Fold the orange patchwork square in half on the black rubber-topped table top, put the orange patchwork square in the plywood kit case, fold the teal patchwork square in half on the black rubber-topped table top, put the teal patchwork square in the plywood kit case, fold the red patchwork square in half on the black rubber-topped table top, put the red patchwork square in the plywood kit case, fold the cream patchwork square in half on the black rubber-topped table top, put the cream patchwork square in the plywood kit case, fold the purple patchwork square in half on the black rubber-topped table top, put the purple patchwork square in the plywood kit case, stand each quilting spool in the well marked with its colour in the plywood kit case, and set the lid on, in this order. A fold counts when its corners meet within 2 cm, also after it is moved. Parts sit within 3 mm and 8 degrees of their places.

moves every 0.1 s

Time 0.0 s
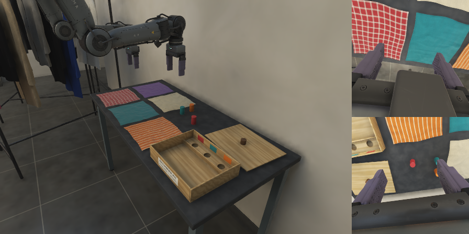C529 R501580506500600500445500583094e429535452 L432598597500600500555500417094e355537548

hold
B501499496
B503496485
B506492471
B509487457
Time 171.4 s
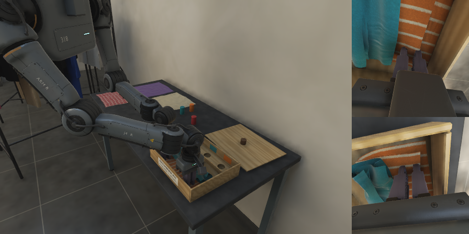C529 R515659402500600500417500445013e429582396 L490660439500600500416500445013e427590502

R498501497 L498502496
R497501496 L496502496
R496501495 L495502495
R496501495 L495502495
R497501495 L496502495
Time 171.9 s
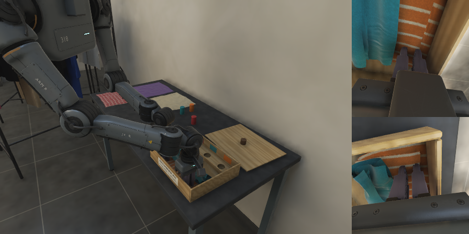C529 R514659400500600500417500445012e428582395 L489660437500600500416500445013e427590501

R497501495 L496502495500500500500
R497501495 L495502496e501500503
R497501496 L495502496e501500504
R498498498 L497499498
R499494499 L498494499
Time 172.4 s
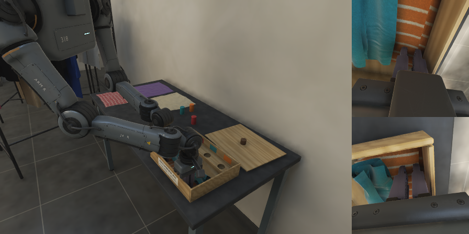C529 R513659398500600500417500445013e427583394 L488659435500600500416500445013e428590501

R500491500 L499491500
R502489501 L501490501
R504489503 L504489503
R506490506 L507490505
R510489508 L510489508
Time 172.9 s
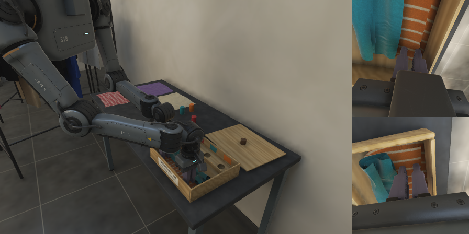C529 R515653400500600500417500445013e427583396 L490653436500600500416500445013e428590502

R512487509 L512487510
R511487508 L512487509
R509489507 L509490507
R505493505 L506494505
hold
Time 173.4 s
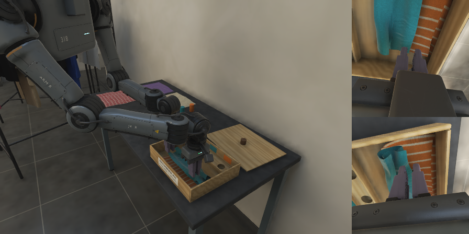C529 R519648404500600500417500445013e432580398 L495648441500600500416500445013e430590503

L500499500
hold
R500501500500500500497 L500500500500500500497
R502502501 L503501501
R504502502501500499500 L506503501501500499495
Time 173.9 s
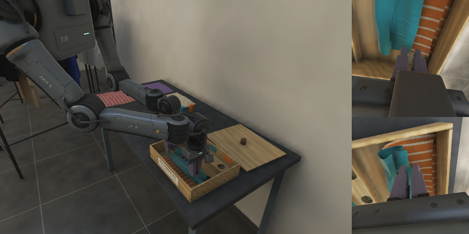C529 R520648404500600500417500445009e432579398 L496648441500600500416500445008e430590503

R506503502501500498500 L508504501501500498500
R506504502501500498497 L508504502501500498500
R505504503 L508504502501500498500
R505503503501500499500 L508503502
R504502502501500498500 L506502501
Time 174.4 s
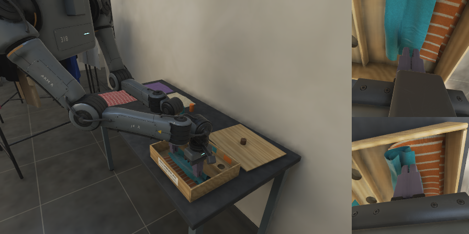C529 R523650405503600502417504445002e434578398 L500650442503600502417504445006e433589504

L503501500500500499504
R500504500 L500503500500500499504
R500508500 L500507500500500500504
R501510500 L501510501500500500503
R501510500 L501510500500500500497
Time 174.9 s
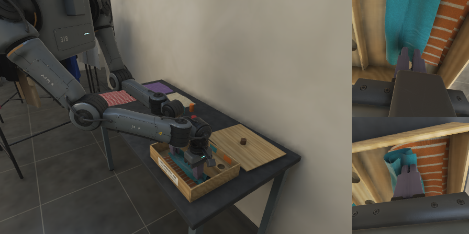C529 R523654405504600502417504445002e435578397 L501654442504600502416504445010e434589503

R501509500 L500511501
R501509501 L500510500
R500508501 L500508500
R500506501 L500505500500500500497
R500505500 L500505500
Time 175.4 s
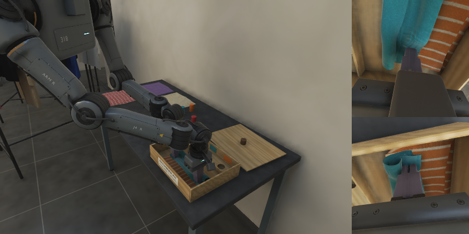C529 R523658406504600502417504445002e437576397 L501658442503600502417504445000e434588503

R500504500 L500504500500500500507
R500503500 L500502500
hold
L500501500
hold
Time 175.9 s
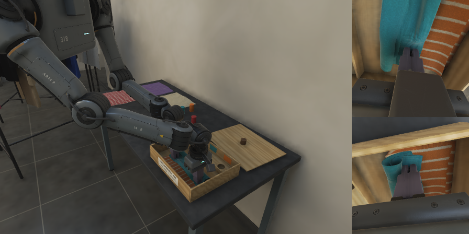C529 R524659406504600502417505445002e437576397 L501659442503600502417504445004e434588502

L500500500500500500497
hold
hold
R500501500500500501505 L500501500500500500510
R500502500500500501511 L500502501500500500509
R502501501500500500500 L502502502
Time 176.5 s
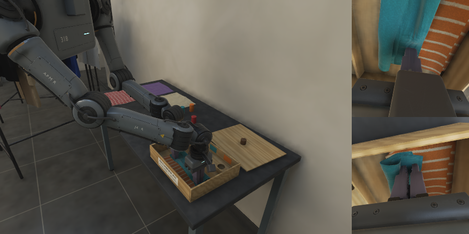C529 R524659406503600502417504445013e438575397 L501659442503600502417504445001e434588502

R503501503500500500512 L503501503500500500521
R504501503 L503501503
R503501503500500500509 L503502503500500500515
R503501503 L504501503
R504501503500500500508 L504501504500500500524
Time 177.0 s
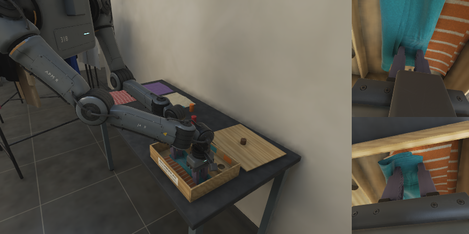C529 R526659407503600502417504445035e440573398 L503659443503600502417504445028e435588502

R504500503 L504501504
R503500502500500500508 L503502503500500500510
R503500503 L503502502
R503500503 L503501502
R502500502 L503501503
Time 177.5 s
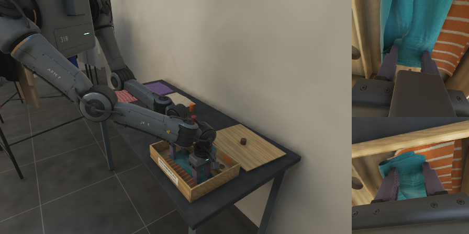C529 R528659408503600502417504445045e443571399 L505659444503600502417503445045e436588502

hold
hold
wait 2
R502500501501500500508 L501501502501500499508
R503500502501500500516 L503501503501500499516
R504500503 L504501503
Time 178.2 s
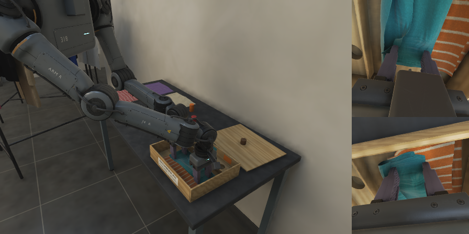C529 R528659409503600503417504445045e444570399 L506659445504600502417504445045e437588503

R504500503500500500524 L504501504500500500524
R504500503 L504501504
R504500503500500500513 L504502503500500500517
R503500503 L503502502
R503500502500500500504 L502501502500500500504
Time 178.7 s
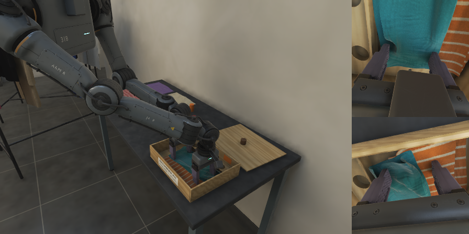C529 R531659410503600503417504445076e448566401 L508659446503600502417504445076e438587502

R503500502 L502501502
L502501502
hold
R500500500 L501501501
hold
hold
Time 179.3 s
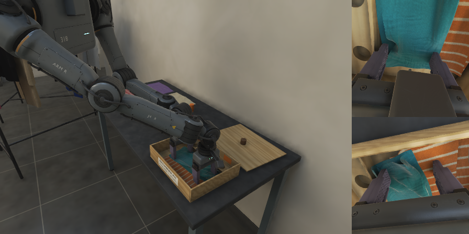C529 R531659411503600503417504445080e449565401 L509659447503600502417503445080e438587502

hold
hold
R500500501
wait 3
R500496500 L500497500
R500492500 L499493500
R499491500 L499491500
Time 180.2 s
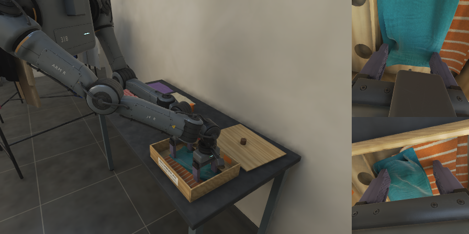C529 R531656411503600503417504445080e448566401 L508657447503600502417504445080e438587503

R498491499 L499491499
R499491499 L499491499
R499491499500500500494 L499490499500500500494
R499489500 L498489499
R498487499499500501486 L497487498500500501486
